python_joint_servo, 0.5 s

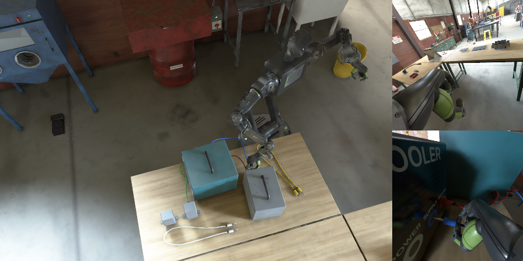R joints 16 75 -42 102 24 -95 163, 369 -594 28, 39 -35 -85, -55 -83 9, 0, tips 17 37 106, 19 53 108, 7 45 63, -10 42 56, -22 42 51. L joints 23 87 8 140 69 -77 75, 400 299 337, 34 -24 -91, -91 -32 -26, 15, tips 17 -26 107, 17 -68 108, 6 -43 75, -10 -40 67, -21 -39 59. Torso joints 474. Base. Camera 874 -1317 2040, -43 26 -86, 60 80 -6
right.servo_j([0.287, 1.313, -0.732, 1.781, 0.424, -1.652, 2.837])
right.gripper.move(0.000)
right.move_thumb(0.017, 0.037, 0.106)
right.move_index(0.019, 0.053, 0.108)
right.move_middle(0.007, 0.045, 0.063)
right.move_ring(-0.010, 0.042, 0.056)
right.move_little(-0.022, 0.042, 0.051)
left.servo_j([0.409, 1.512, 0.138, 2.442, 1.209, -1.346, 1.310])
left.gripper.move(0.015)
left.move_thumb(0.017, -0.026, 0.107)
left.move_index(0.017, -0.068, 0.108)
left.move_middle(0.006, -0.043, 0.075)
left.move_ring(-0.010, -0.040, 0.067)
left.move_little(-0.021, -0.039, 0.059)
torso.move(0.474)
base.move(0.000, 0.000, 0.000)

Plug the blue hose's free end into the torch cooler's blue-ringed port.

right.servo_j([0.308, 1.307, -0.722, 1.790, 0.428, -1.682, 2.816])
right.move_thumb(0.020, 0.054, 0.095)
right.move_index(0.023, 0.037, 0.096)
left.servo_j([0.410, 1.517, 0.133, 2.442, 1.210, -1.340, 1.313])
left.move_ring(-0.010, -0.040, 0.066)
